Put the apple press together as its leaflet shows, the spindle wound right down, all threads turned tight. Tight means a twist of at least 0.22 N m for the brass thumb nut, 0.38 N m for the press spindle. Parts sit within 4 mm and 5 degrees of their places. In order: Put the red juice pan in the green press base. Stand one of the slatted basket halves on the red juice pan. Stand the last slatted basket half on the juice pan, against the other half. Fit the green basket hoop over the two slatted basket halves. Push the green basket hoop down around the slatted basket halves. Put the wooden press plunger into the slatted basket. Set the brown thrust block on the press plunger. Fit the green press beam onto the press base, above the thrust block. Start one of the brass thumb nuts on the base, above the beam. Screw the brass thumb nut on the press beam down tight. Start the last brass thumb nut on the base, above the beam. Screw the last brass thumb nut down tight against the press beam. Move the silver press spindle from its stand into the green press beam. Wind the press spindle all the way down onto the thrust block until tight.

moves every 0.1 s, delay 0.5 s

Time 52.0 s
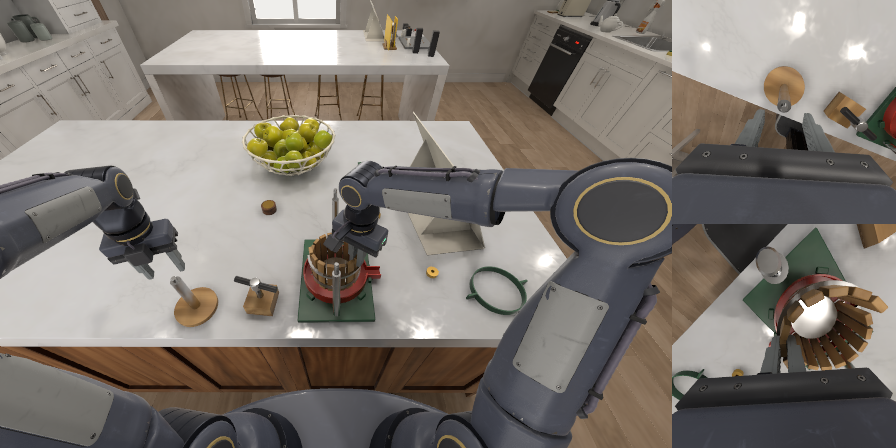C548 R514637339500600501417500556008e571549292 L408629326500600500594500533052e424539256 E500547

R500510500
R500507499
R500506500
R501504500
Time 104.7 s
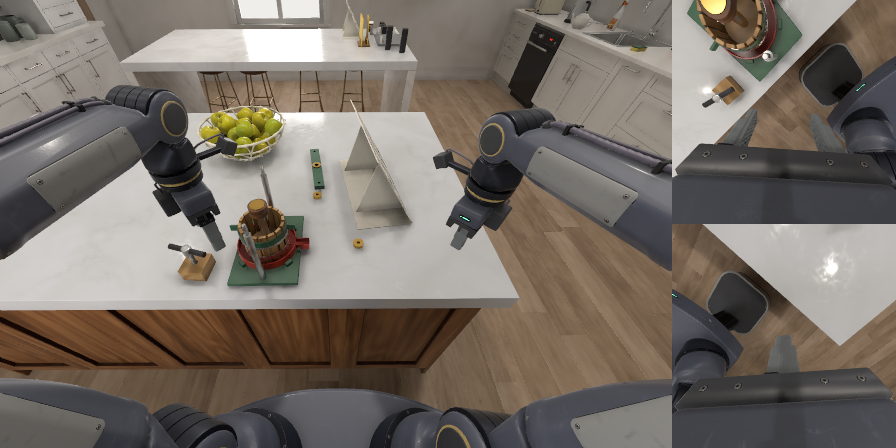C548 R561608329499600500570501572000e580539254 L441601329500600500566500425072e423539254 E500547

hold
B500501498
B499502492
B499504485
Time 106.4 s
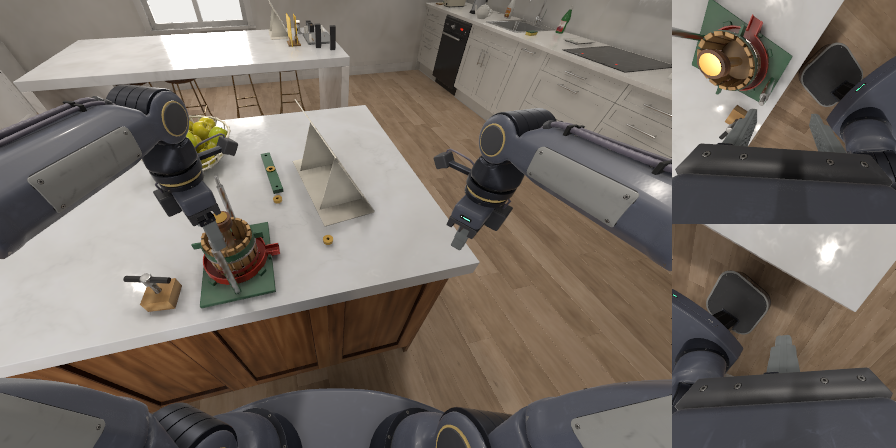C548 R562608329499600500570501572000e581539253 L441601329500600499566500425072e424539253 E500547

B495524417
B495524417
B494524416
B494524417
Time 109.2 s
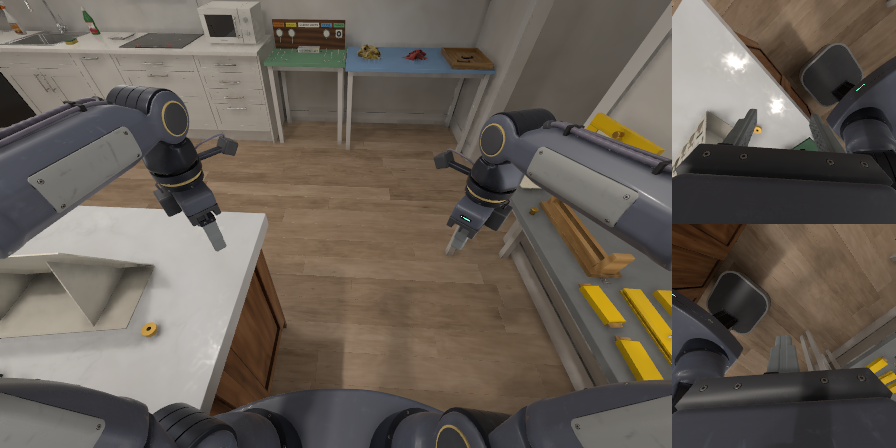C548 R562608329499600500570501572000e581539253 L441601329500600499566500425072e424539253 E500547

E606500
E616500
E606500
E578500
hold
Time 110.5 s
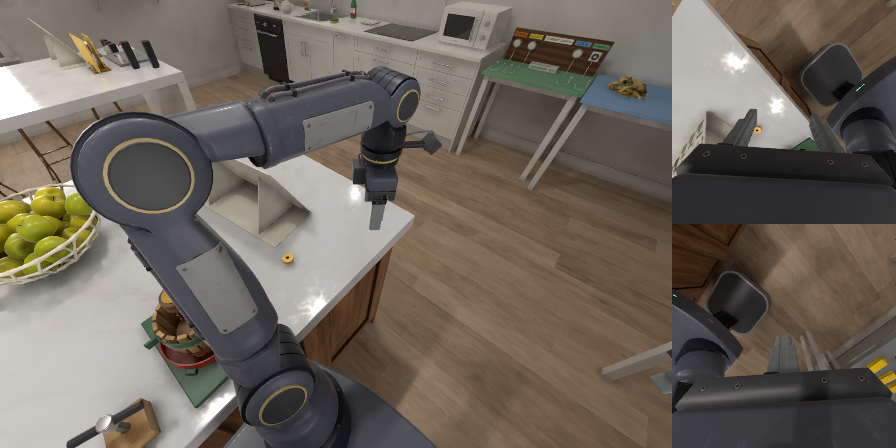C548 R613608268499600500599501512000e581539197 L520601344500600500504500400072e459539296 E539547

L460500515500503502500
L450500519500504503500
L443499521500504503500
L442499522501504503500
L443499522501505504500
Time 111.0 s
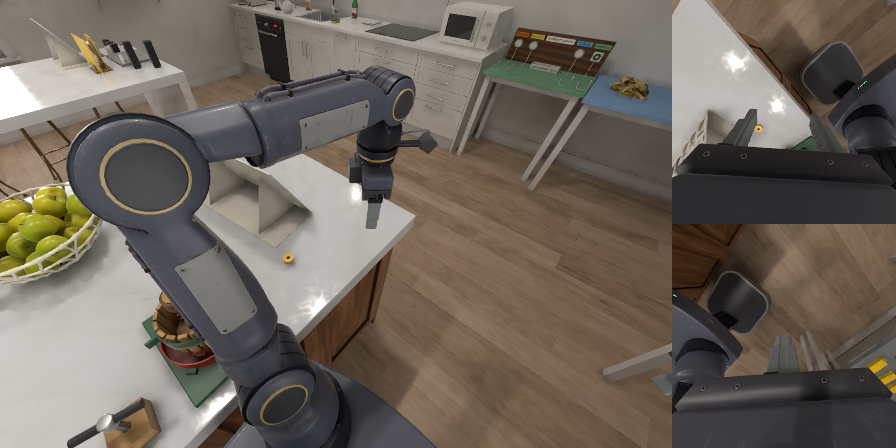C548 R613608268499600500599501512000e581539197 L516601345499600500503500400072e458539295 E539547

L443499521500506504500
L443500521500506504500
L444500521501506504500
L443499522501507505500
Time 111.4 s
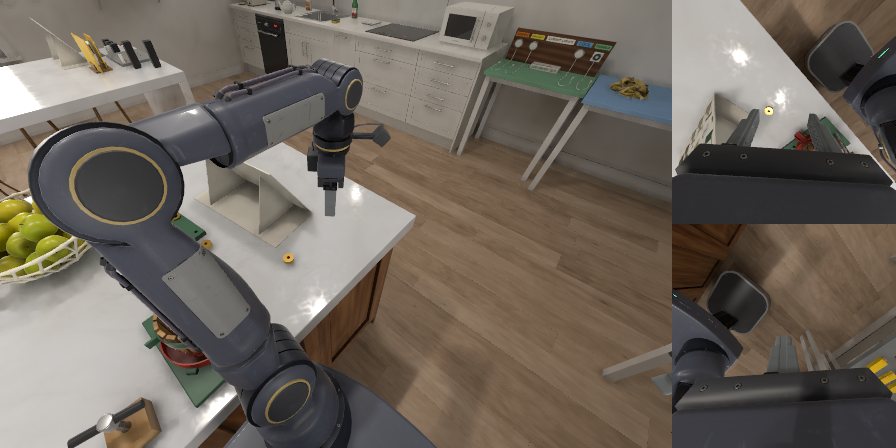C548 R613608268499600500599501512000e581539197 L495601354496600500497499400066e452539291 E539547

L445499522501507505500
L445499522502506505500
L445500522502506504500
L444502521501507504500
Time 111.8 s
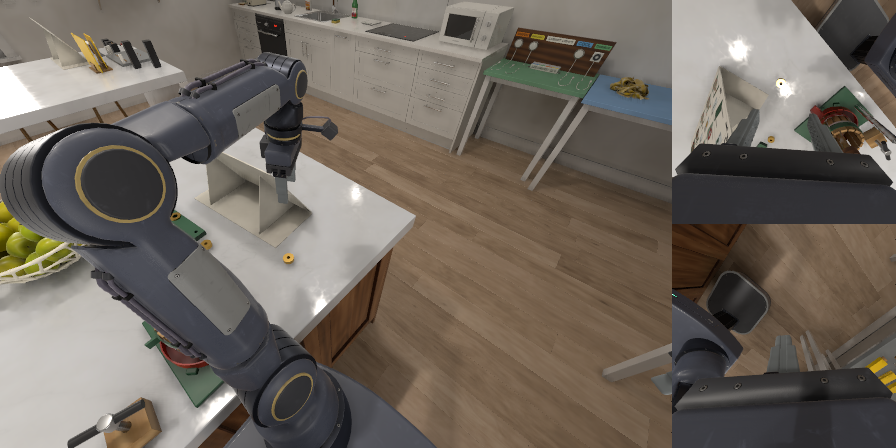C548 R613608268499600500599501512000e581539197 L470601364491600500489499401066e451539289 E539547

L444506522502508505500
L445510522502508505500
L446514522502508505500
L447519522503507505500
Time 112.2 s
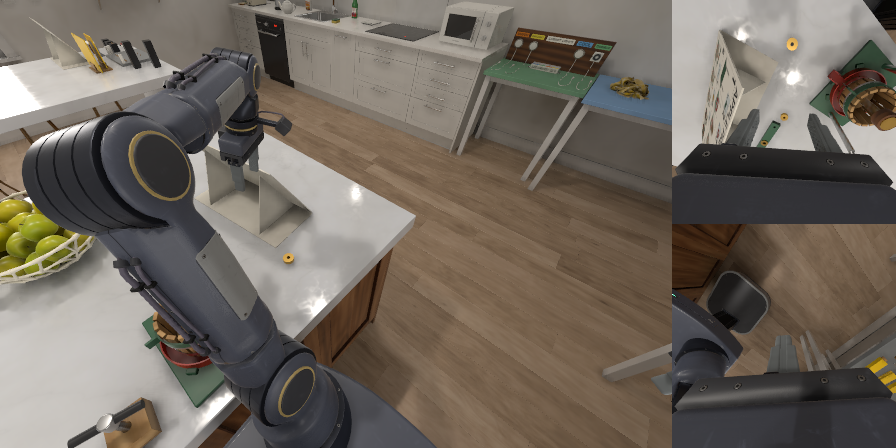C548 R613608268499600500599501512000e581539197 L446601374484599503479500402066e454539293 E539547

L450524520503507505500
L451529519502507505500
L455533519502507504500
L458536518503507504500
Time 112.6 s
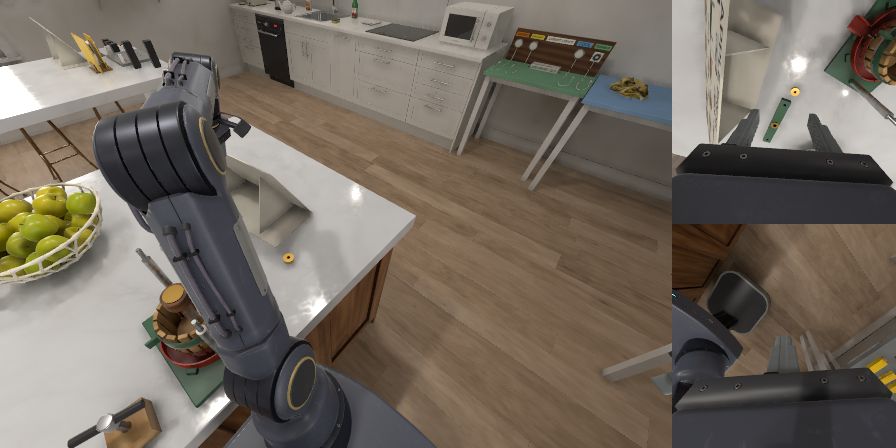C548 R613608268499600500599501512000e581539197 L422605383478597506468499405066e459541303 E539547

L459540517503507504500
L462543516503506503500
L464545516503506503500
L465544516503505503500
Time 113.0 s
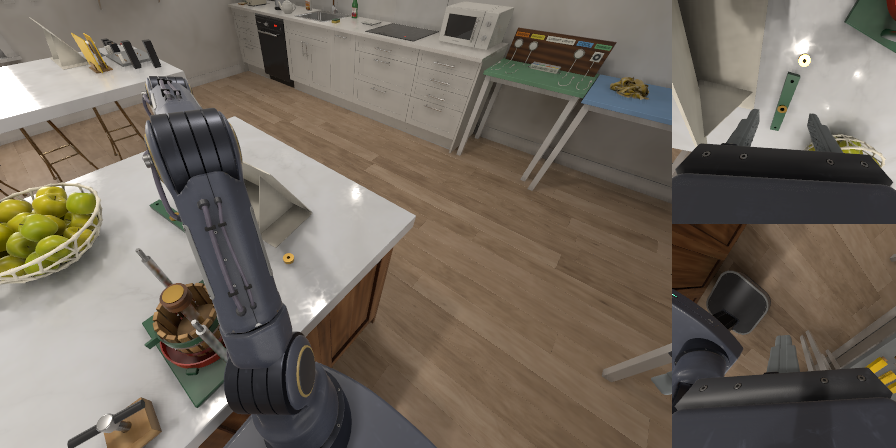C548 R613608268499600500599501512000e581539197 L400616392473596511459499409066e458549318 E539547

L465544515503505502500
L468541514502504502500
L472536512502503502500
L481526509502502501500
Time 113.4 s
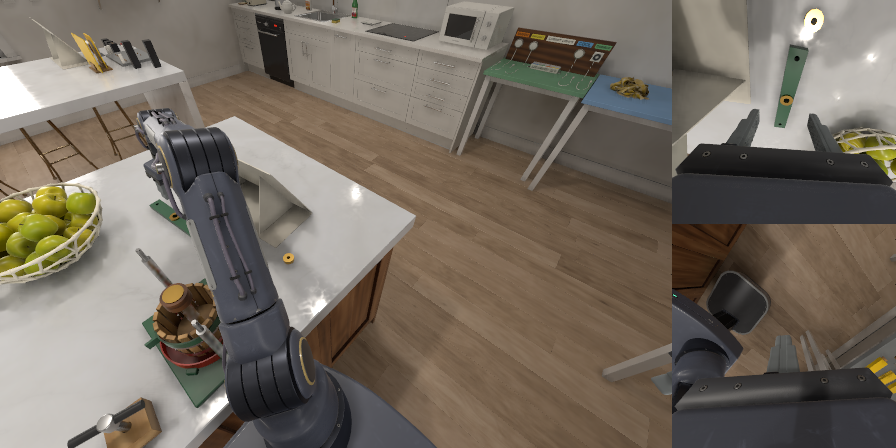C548 R613608268499600500599501512000e581539197 L382634399469594517450499413066e451560330 E539547

L489515505502502500500
L496507502
L499502500
hold
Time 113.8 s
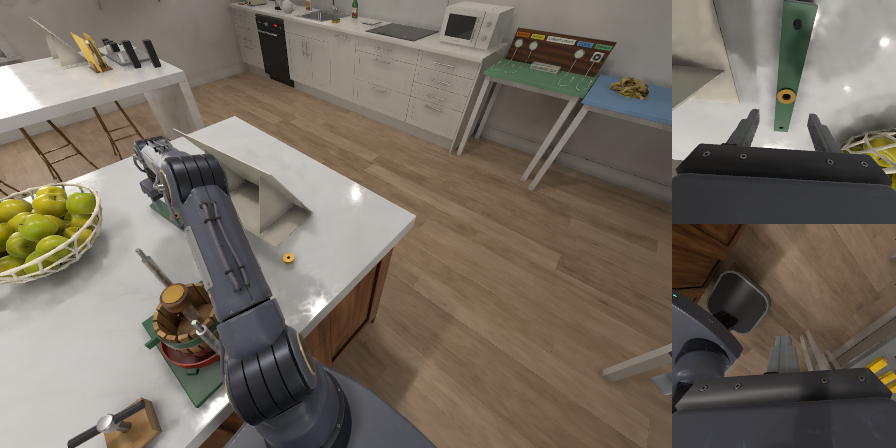C548 R613608268499600500599501512000e581539197 L367652406467592521444499417066e440576337 E539547

hold
hold
hold
L501498498e504500503
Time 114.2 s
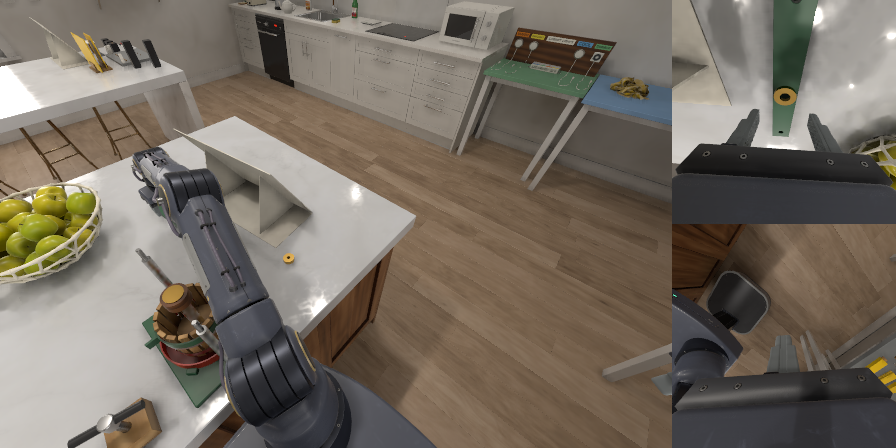C548 R614608268499600500599501512000e581539197 L362658408467592523442500418066e435586339 E539547

L502498498e505499503
Le503499500
hold
hold
hold
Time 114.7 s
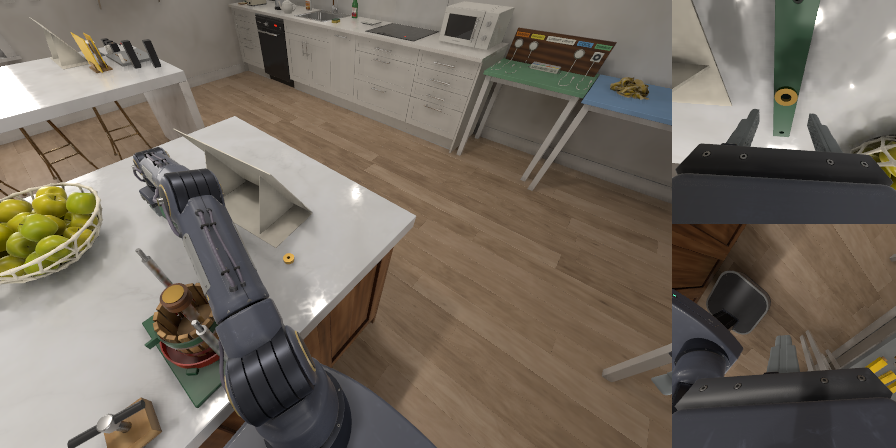C548 R613608268499600500599501512000e581539197 L362658408467591523442500418066e435586339 E539547

L500508498500500501500
L500517498
L500524498
L499524498
L499521497
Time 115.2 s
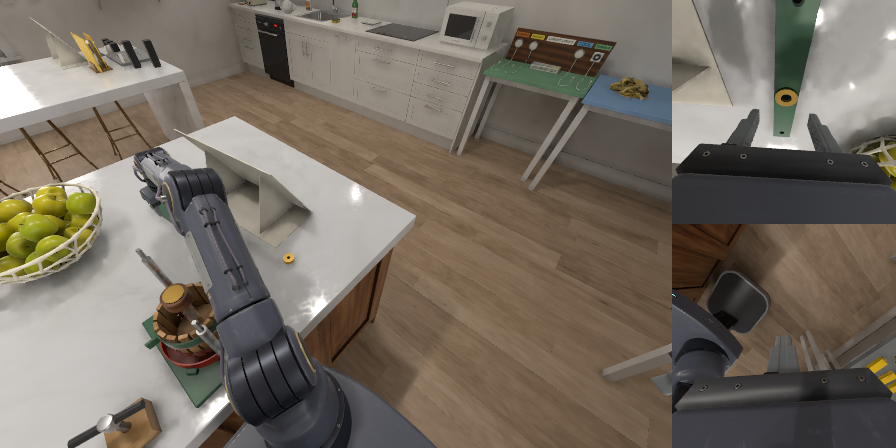C548 R613608268499600500599501512000e581539197 L363658408467591523442500418066e436585340 E539547

L500514498
L501507498
hold
L500498499
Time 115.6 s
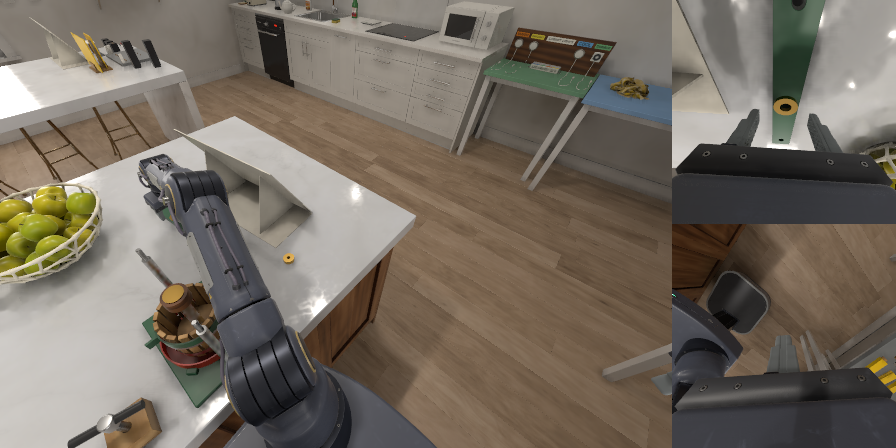C548 R613608268499600500599501512000e581539197 L363665408466591523442499418066e436588341 E539547

L500498499500499500460
L500499499500499500460
L500499499500500500460
hold
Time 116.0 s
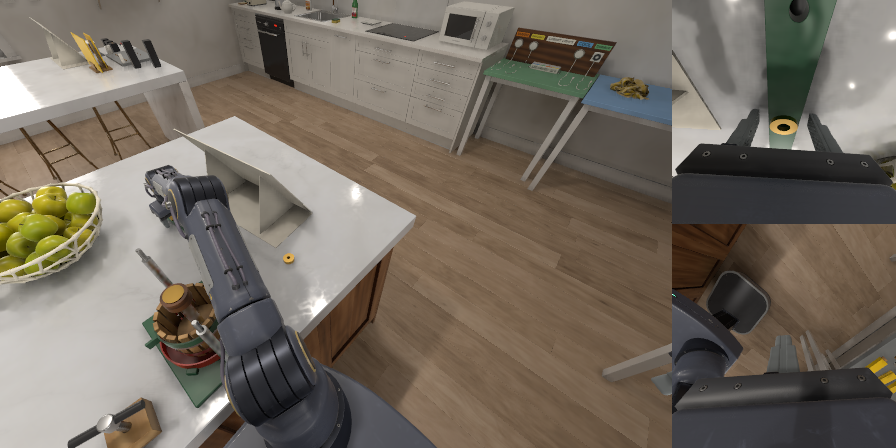C548 R613608268499600500599501512000e581539197 L363672407466591523442499418066e435591342 E539547

L500498498500500500460
L500498499500500500460
L500497499
L500491499
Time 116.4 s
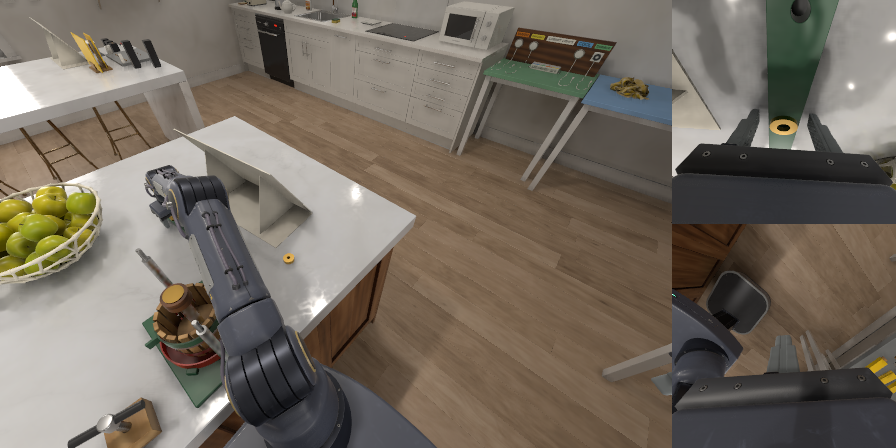C548 R613608268499600500599501512000e581539197 L363672407466591523443499418066e435591342 E539547

L500483499
L500475499
L501471498
L501477498
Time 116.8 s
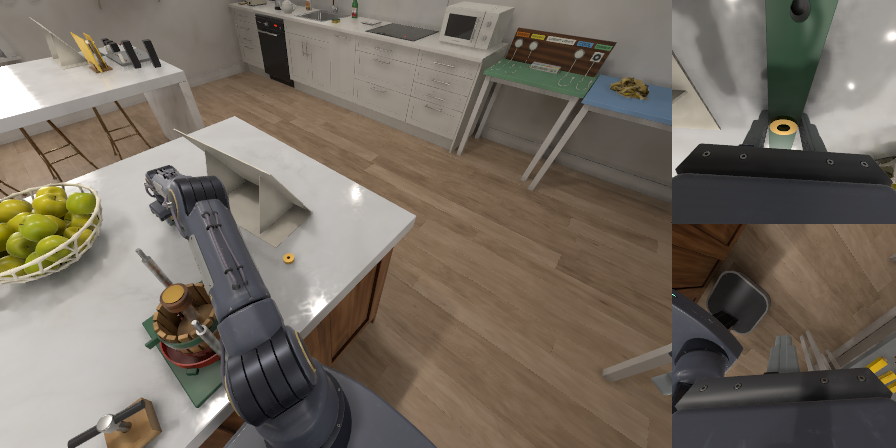C548 R613608268499600500599501512000e581539197 L362672407466591523443499418040e435591342 E539547

L500484499
L500492499
hold
hold
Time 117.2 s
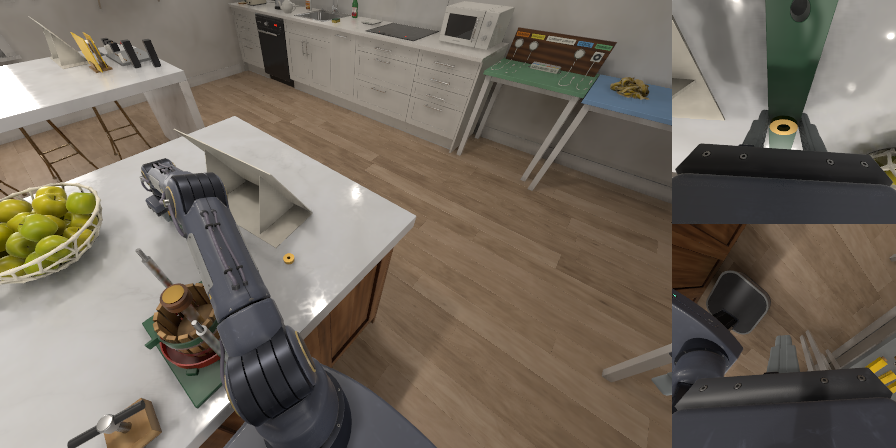C548 R614608267499600500599501512000e581539196 L363666407466591523443499418040e435589341 E539547

hold
hold
L507487496501501501500
L515475494501502501500
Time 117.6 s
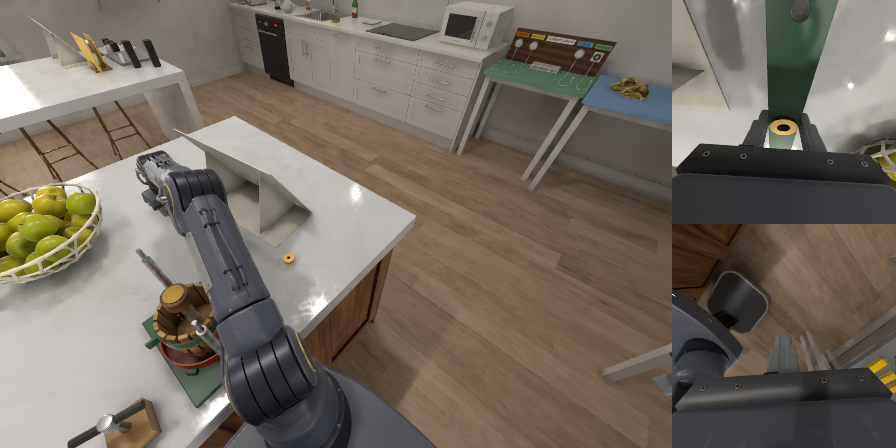C548 R614608267499600500599501512000e581539196 L363661407466591523443499418040e436586340 E539547

L525461491500503500500
L531454489500504500500
L534450489500505500500
L534450488500505500500
L534449488500506500500
L534449488500506500500e519469474
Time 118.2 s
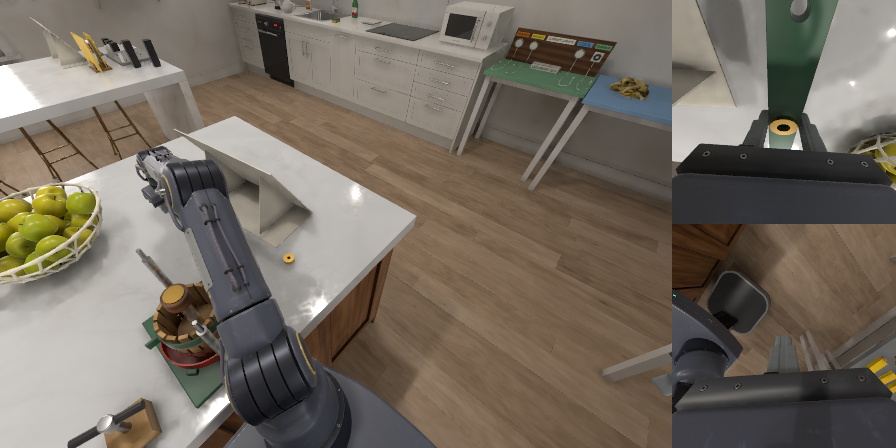C548 R614608267499600500599501512000e581539196 L367654406466591524441499419040e439580338 E539547

L535451488500506500500e517472473
L538453488500507500500
L540456487500507500500
L543460486500507500500
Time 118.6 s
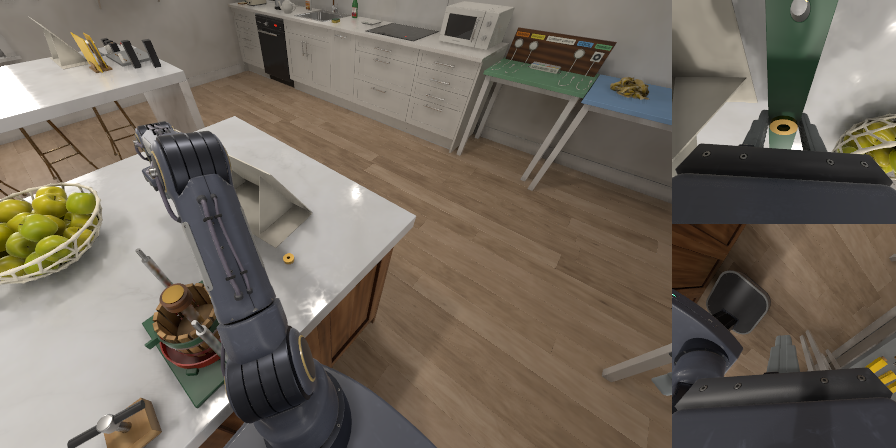C548 R614608267499600500599501512000e581539196 L381634402468591526435499424040e448562330 E539547

L546464485500508500500
L549469484500508499500
L552474483500508499500
L555478482500508500500
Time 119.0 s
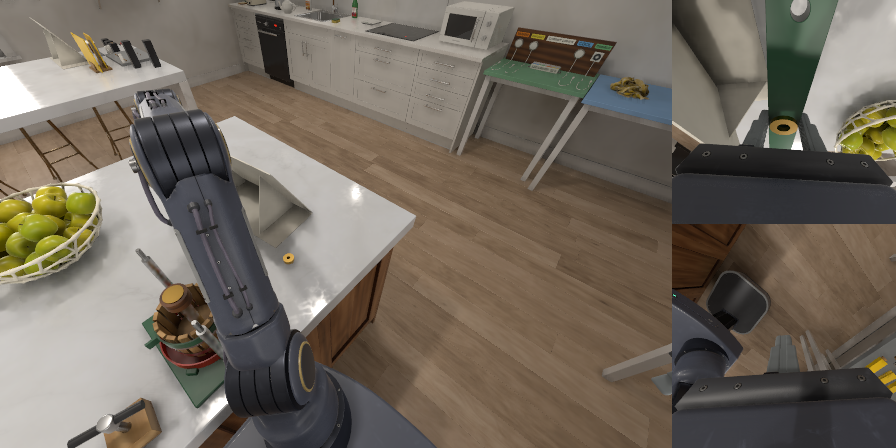C548 R613608268499600500599501512000e581539197 L397614397471591529428499431040e455549316 E539547

L556484482500508500500
L557489482500508500500
L559493482500508500500
L559496481500508500500
